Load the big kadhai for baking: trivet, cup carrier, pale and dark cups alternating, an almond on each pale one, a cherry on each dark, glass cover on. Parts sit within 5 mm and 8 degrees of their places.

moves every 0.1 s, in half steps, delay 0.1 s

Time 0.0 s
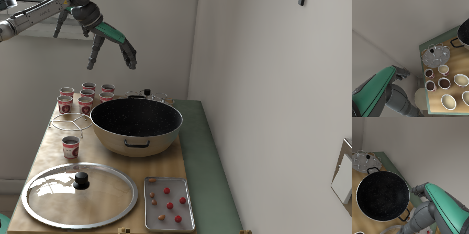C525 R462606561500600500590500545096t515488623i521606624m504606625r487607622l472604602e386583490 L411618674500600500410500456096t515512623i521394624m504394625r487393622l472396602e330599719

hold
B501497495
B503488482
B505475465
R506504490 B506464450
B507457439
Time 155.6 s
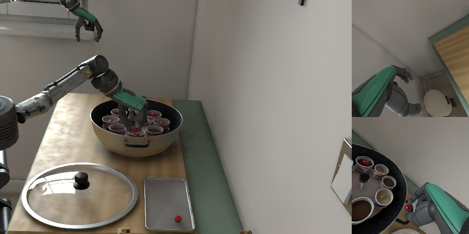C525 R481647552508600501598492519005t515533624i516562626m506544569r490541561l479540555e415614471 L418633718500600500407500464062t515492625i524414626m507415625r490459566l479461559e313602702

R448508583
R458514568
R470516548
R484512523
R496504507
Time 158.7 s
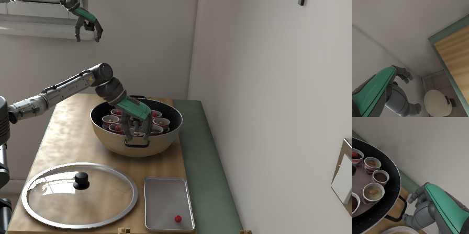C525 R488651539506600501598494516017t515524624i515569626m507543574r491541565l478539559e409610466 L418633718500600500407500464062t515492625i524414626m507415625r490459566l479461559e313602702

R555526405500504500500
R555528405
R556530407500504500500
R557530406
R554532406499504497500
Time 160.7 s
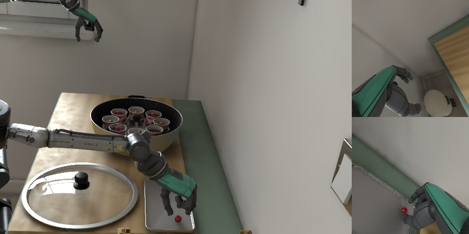C525 R519674488507600501599493510016t515525624i515568626m507543574r491541565l478539559e410613467 L418633718500600500407500464062t515492625i524414626m507415625r490459566l479461559e313601702

R500512500t500505500i501492500
Rt500504500i501493500
R500500500t500501500i500496499
Rt501505498i501494497m500500498r499500499l501500499
Ri501495498m500500497r499500497l501500498
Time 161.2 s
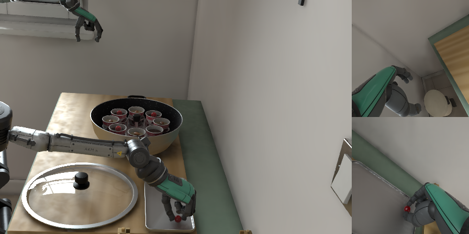C525 R519677488507600501599493510007t515530625i516560627m506543574r491541565l478539559e410615467 L418633718500600500407500464062t515492625i524414626m507415625r490459566l479461559e313601702

Rt500508498i501493498m500500497l501500497
Rt500507499m500500497r500500497
hold
Rm500500498r500501498l500501499
R498492503
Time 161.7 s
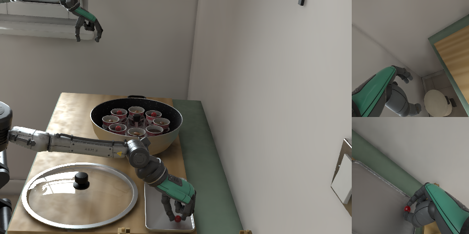C525 R519678488507600501599493510006t515531625i516559626m507544570r490540562l479539556e410615467 L418633718500600500407500464062t515492625i524414626m507415625r490459566l479461559e313601702

R497482510
R494466522
R491454539
R486444561
R482440580
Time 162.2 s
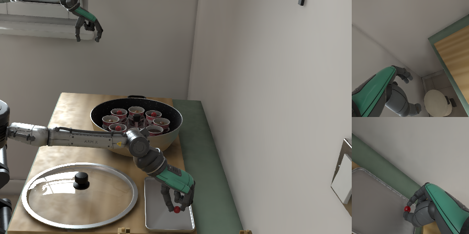C525 R518671493507600501599493510006t515530625i516559626m507544569r490541561l479540555e409612466 L418633718500600500407500464062t515492625i524414626m507415625r490459566l479461559e313601702

R478444591
R476450597500500500500
R476456602
R475460603
R476466606
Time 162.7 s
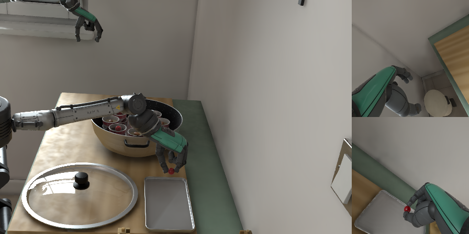C525 R512657517507600501599493510006t515530625i516559626m507544569r490541561l479540555e412612468 L418633718500600500407500464062t515492625i524414626m507415625r490459566l479461559e313601702

R476470606
R475474608e541522542
R475478608e542520547
R474482610
R472488609
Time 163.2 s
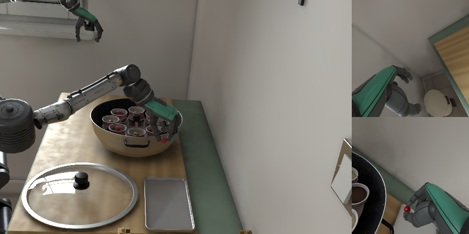C525 R505649545508600501599492510006t515530625i516559626m507544569r490541561l479540555e421618478 L418633718500600500407500464062t515492625i524414626m507415625r490459566l479461559e313602702

R474496605
R475502599
R480512579
R487516555t502507498i501494499m500500499
R493512528
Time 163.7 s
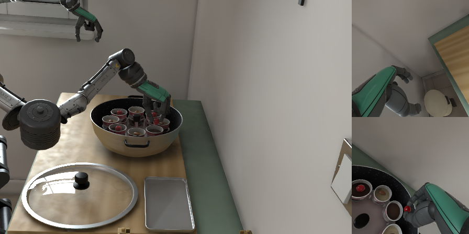C525 R498648571507600501599493510006t515530625i516559626m507544569r490541561l479540555e431625495 L418633718500600500407500464062t515492625i524414626m507415625r490459566l479461559e313602702

hold
hold
hold
hold
hold
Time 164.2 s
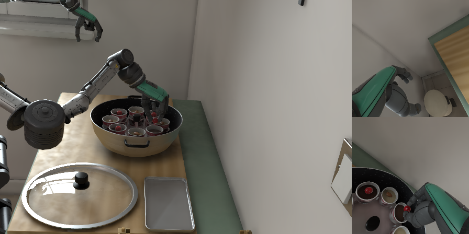C525 R498650575507600501599493510006t516531624i516559626m507544568r490541561l479540555e432626497 L418633718500600500407500464062t515492625i524414626m507415625r490459566l479461559e313602702

R501512498
R503524499t500506499
R501530498e497504494
R500530500t500505499i501495498e497502494
R500524500t500502500i500498500
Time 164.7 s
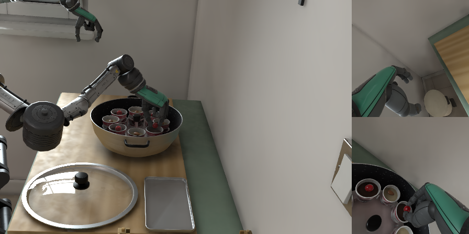C525 R498655575507600501599493510006t516531625i516559626m507544568r490541561l479540555e432627497 L418633718500600500407500464062t515492625i524414626m507415625r490459566l479461559e313602702

R500516500t500500499i500501500
Rt500499500i500501500
R500498500t500498500i500502500
R500494500t500498500i499503500
Rt500496500i499505500m500500501r500500501l500500501
